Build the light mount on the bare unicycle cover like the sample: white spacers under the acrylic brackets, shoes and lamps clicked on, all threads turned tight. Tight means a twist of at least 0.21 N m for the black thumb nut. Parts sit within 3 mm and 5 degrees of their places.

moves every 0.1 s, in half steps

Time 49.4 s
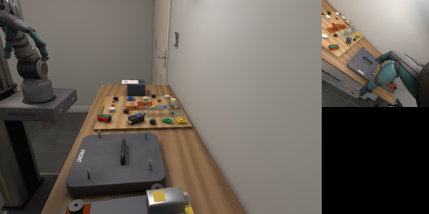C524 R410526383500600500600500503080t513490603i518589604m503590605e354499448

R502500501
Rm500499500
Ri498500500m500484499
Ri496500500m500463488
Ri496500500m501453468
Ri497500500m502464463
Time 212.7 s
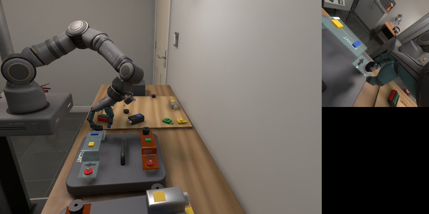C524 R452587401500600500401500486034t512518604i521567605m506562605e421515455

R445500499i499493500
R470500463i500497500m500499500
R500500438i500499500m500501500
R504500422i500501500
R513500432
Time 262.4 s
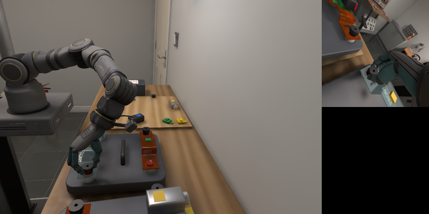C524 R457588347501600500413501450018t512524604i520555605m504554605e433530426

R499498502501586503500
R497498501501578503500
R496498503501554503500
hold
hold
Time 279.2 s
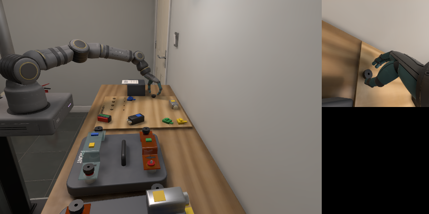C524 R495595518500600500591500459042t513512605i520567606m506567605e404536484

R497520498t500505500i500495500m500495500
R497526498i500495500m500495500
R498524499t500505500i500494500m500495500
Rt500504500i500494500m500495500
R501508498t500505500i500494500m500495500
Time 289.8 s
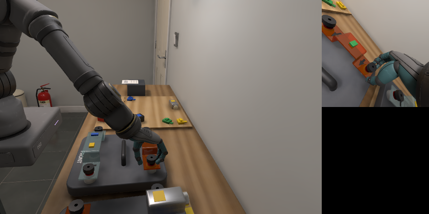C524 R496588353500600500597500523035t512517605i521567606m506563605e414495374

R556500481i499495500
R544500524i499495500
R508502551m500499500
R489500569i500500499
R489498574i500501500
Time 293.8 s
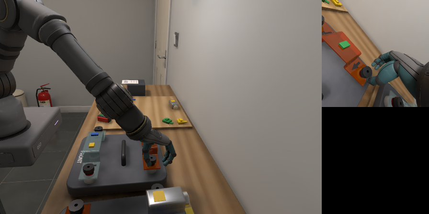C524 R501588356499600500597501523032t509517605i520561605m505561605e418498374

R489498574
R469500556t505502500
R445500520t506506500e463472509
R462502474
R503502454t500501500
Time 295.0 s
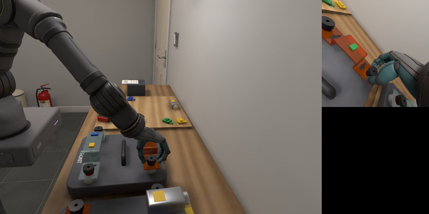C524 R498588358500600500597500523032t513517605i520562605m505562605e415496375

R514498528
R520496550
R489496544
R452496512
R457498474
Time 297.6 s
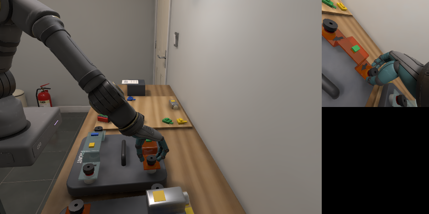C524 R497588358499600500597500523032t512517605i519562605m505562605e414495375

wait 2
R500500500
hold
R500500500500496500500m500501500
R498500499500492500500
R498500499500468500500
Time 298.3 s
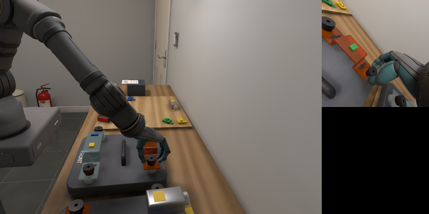C524 R498588357500600500597500525032t513517605i519562605m505562605e415496374

R498500499500432500500e525526472
R500500500500398500500
R500500500500380500500
R500500500500374500500
R498500499502374501500
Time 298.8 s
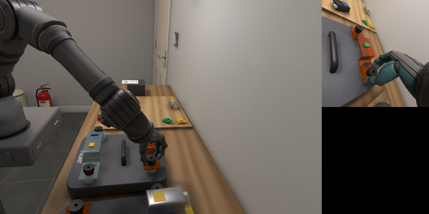C524 R498588358500600499562501579032t513517605i519562605m505562605e422505367

R498500499502396501500
R497500496502436501500
hold
hold
hold
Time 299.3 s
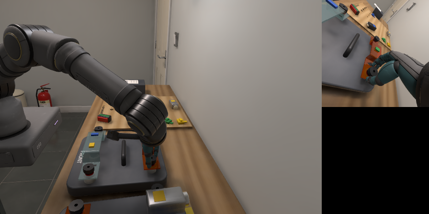C524 R498588357500600500520500598032t513517605i519562605m505562605e429516362

R502500501500500500500
hold
hold
R499500502500504500500t500504500i501497500m500497500
R499498502500508500500t500506500i501495500m500495500
Ri500495500
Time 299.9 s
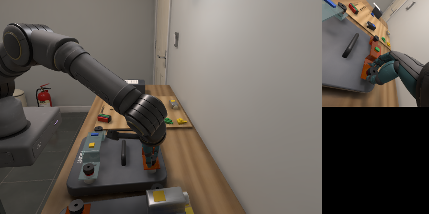C524 R498588357500600500522500598025t513520605i520558605m505559605e428516363

R500498500t500506500i500494500m500495500
Rt500500499i500494500m500495500
R500500500500508500500t500502500i500499500m500499500
R502500501500548500500t502516496i499493498m500494498
R502500501500594500500t503530489i498487495m500489495
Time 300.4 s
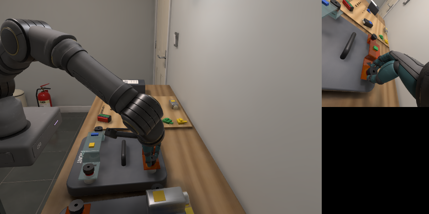C524 R498588357500600500535500594020t512522605i520555606m505555605e427514363

R501498503500630500500t505538481i497482492m499484492e440406546
R501498503500644500500t505536482i497482493
R501498503500648500500t506537482i497481493m499484493
R501498503500648500500t507536482
R501500503500636500500
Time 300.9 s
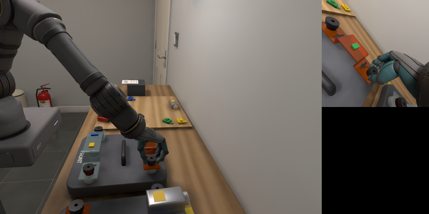C524 R498588358499600500598501519017t509524604i522553605m504555605e416497374

R502502501500622500500
R502502501500610500500
R502504501499606502500t510536482i494481492m500483492
R502502501497606501500e535580696
R503500499497610501500
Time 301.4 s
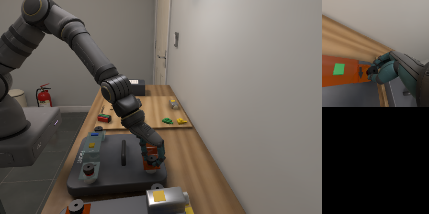C524 R498589357499600502582502443018t512524604i520555605m506554604e418499401

R504498500496624500500
R504498500496630500500
R505498503496622500500m499486494
R503498502496606500500e540618518
R504500500497594501500
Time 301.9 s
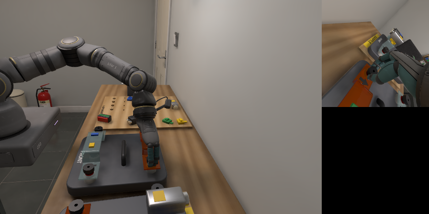C524 R498588358501600502519501402018t512524605i519555605m505554605e425528424

R503500499496590503500
R503500499499590502500
R501500498499590502500m499484493
R501498498499590502500
R501498498499590502500
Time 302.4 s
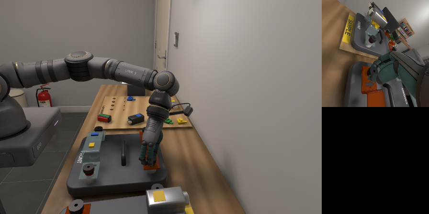C524 R498588358501600500451501413018t510524604i519555605m503555605e434538413

R501500498501590503500
R499498497502578501500
R497498498502552501500
Rt512535482m501483491
hold
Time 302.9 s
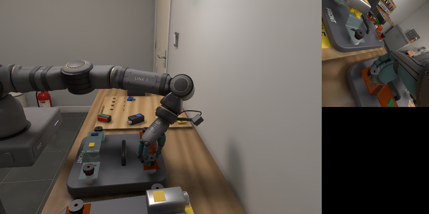C524 R498589357501600500420501440018t508524604i519555605m503555605e441542392

hold
hold
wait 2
R497498498
R497498498500502500500
hold
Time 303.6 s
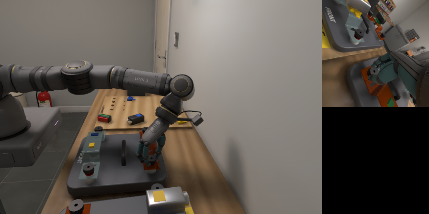C524 R498589357501600500420501440018t509524604i519554605m503554605e441542392

hold
R497496498500496500500t510532486i499483494m502487494
R497496501499490502500t505514496i500493498m501494498
Rt500499500i499500500m499500500
R498496499500488500500i499501500m498501500
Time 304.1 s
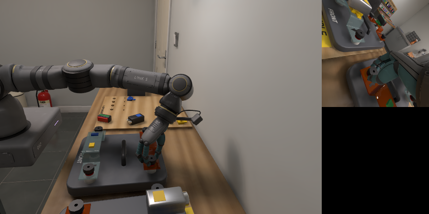C524 R498588357500600500423500436021t510521605i519555606m503555605e440541394

R500498500501462498500t499499500i499502500m499502500
R500498500501426498500t500499500i499503500m500503500e470482616
R499498502500394500500t500497500i499505500m500504500
R497498501499374502500t501494499i500508499m501507500
R498498499497364501500t502495500i501506500m502506500e428450616
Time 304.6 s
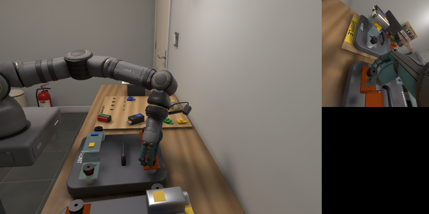C524 R498588357500600502472502404032t510517604i519562605m503561605e434537414

R497498498497360501500t502498500i501501500m502503500
R497500498496388500500t502500500m502500500
R497500498498430499500i501498500
R498500499498472499500
hold
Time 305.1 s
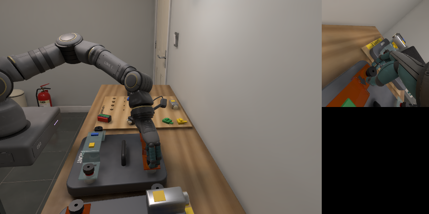C524 R498588357500600500532500405033t512516604i520562605m505562605e424525425

hold
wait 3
R503502499
hold
hold
R501500498
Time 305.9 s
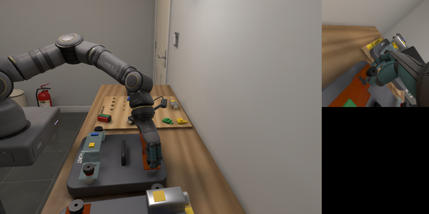C524 R498588357500600500532500405033t512516604i520562605m505562605e424526425

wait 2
R501500498500502500500t500503500i500496500m500497500
R501500498500506500500t500504500i500494500m500495500
Rt500504500
Rt500504500i500494500m500495500
R501500498500502500500t500504500i500494500m500495500
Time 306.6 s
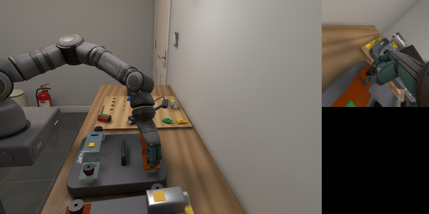C524 R498588357500600500529500404023t512520604i520555606m505557605e424526425

Rt500499500i500494500m500495500
Rt501506499i499496499m500498499
R500500500t502521493i498491496m500492496
Rt504534486i497485494m499487493
Rt505536484i497483493m499484493
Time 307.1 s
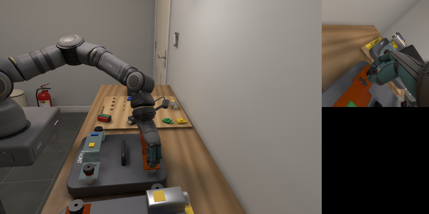C524 R498588357500600500529500404018t512523604i520553605m505555605e424527425

Rt505535484i497482493m499483492
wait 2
R499498497500504500500
R499498497500526500500
R499498497500550500500
R497498496500570500500
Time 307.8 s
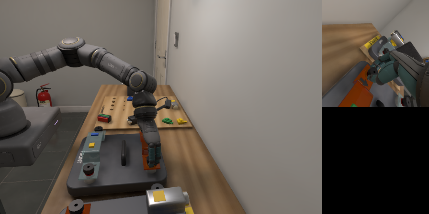C524 R499588357500600500518500402018t511523604i520552605m504555605e426529424

R497498496500574500500
R497498498500556500500
hold
hold
Rt512534483m500482491
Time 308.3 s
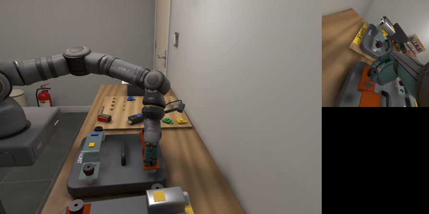C524 R499588357501600500484500401017t506524604i520551605m504555605e430535420

hold
hold
R495498497502530501500e518518476
R495498497502556501500
R495498497502556501500t513533484i497482492m503483492
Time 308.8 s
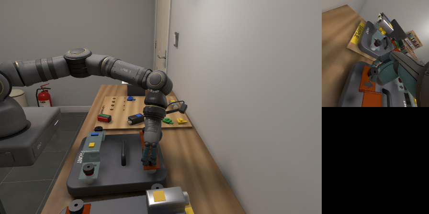C524 R499589357501600500472500404016t507524603i520552605m501554604e432537417

R495498497
R495498497500512500500
hold
Rt514534483i494483492
hold
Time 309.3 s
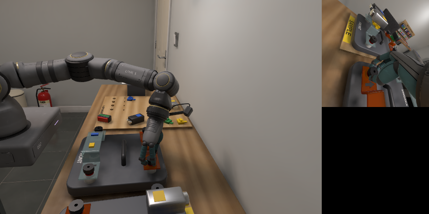C524 R498589357500600500459500409015t508524604i524549604m502554604e434539413

R499498497500514500500t514535482i493482492m502483492
R500498496500536500500
R502498497500544500500t514535482i491482491
R502498497500534500500
Rt516535481i491481490
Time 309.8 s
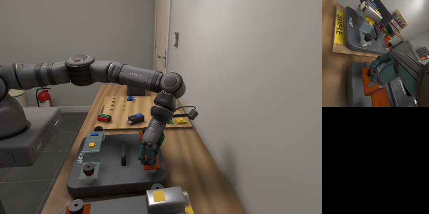C524 R498589357500600499442499419016t506524603i522551605m505555605e437540407

Rt518536481i494481491
hold
hold
R499496497503496499500t514528488i493484493m499486494
R501496498503490499500t505510497i496495498m499495498
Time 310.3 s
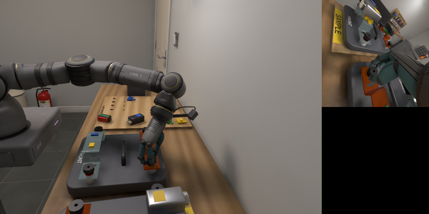C524 R498588357500600500442500419015t508524604i525550605m505554605e437540406

Rt499500500i499501500m500501500
R501496498500488500500t499499500i499502500
R500498500500462500500t500498500i500502500m501502500
R500498500500428500500t501498500i500502500m500502500e461482579
R499498502500400500500t502495500i500507500m500505500
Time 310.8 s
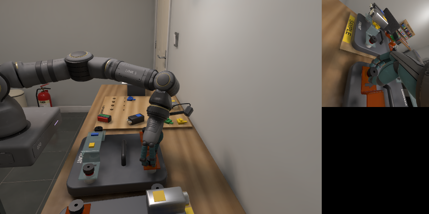C524 R498588357500600501459501409022t507521604i524553605m505558605e435538413

R500498500498388499500t504494500i499509500m500509500
R498498499498386499500t504496500i497508500
R498500499498392499500m500503500
R498500499498422499500t502500501i497502500m500498500e467440514
R499500497m500496500
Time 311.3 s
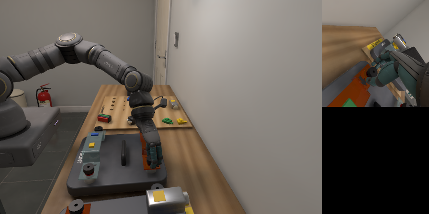C524 R498588358500600500536500407035t512516604i521562605m505564605e424525425

hold
Rm500499500
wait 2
R500500500500504500500t501506500i500496500m500495500
R500500500500506500500
R500500500500506500500t501506500i500496500m500495500
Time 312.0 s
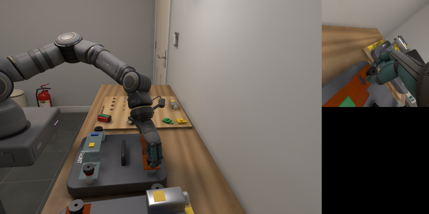C524 R498588358500600500537500407026t513520605i520559605m505558605e423525425

R501500498t500505500i500496500m500495500
Rt500500499i500496500m500495500
Ri500496500m500500499
Ri500496500m500501499
Rt500502500i499500500m500498499
Rt502516496i499494498m500491497
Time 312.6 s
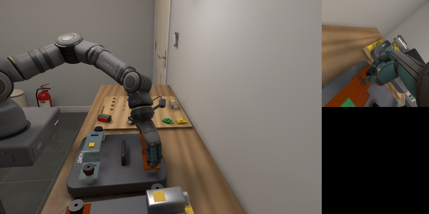C524 R498588357500600500536500407024t512520604i520555605m505557605e423525425

Rt503527491i498489496m499486495
Rt503527490i498488496
Ri498488496m499487495
Rt503527490m500487495
R499498497500504500500i498487496
R499500497502522501500t504528489
R501500498502540501500i498486495m500486494
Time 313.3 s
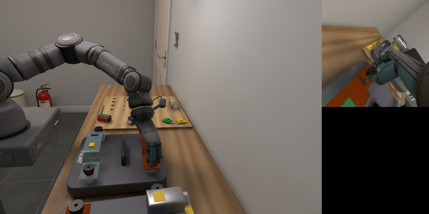C524 R498588357500600500533500406019t512523604i520554605m505554605e424526425

R501500498500556500500t504529488
R499500497500562500500t506532485i498485494m500484492
R499500497499564502500t509535484i498484494m499482492
R497498496500560500500t511534484i498485494m498481491
R497498496500544500500
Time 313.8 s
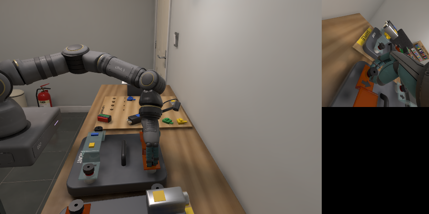C524 R499588357500600500492500400017t505524603i521551604m505555605e429535421

R497498498500524500500t515534484
hold
hold
Rt517533484i495485494m504485492
hold
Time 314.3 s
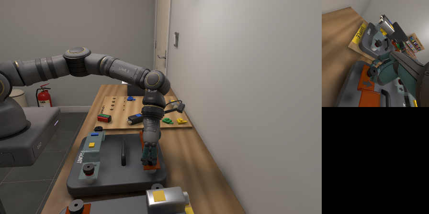C524 R498589358500600500482500402014t505525603i522552604m501552605e430536420

Rt509518494i497492497m502492496
R502500497t499501500i501499500m498499500
R504502497t498500500i501500500m497500500
Rt499499500i500501500m498501500
Rt500499499i500502499m499502499
